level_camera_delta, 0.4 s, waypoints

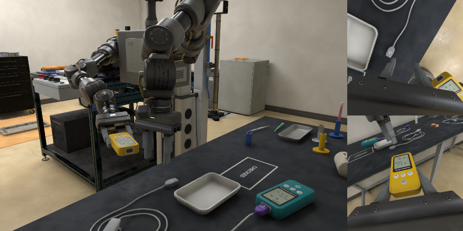R -172 320 800, 40 44 -80, -90 0 -45, 65. L -43 289 623, -4 100 -6, -85 0 53, 48. Camera 352, 0 28 96, 100 0 0

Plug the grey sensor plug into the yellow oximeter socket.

R500499500500500500490 L529508462498534501500
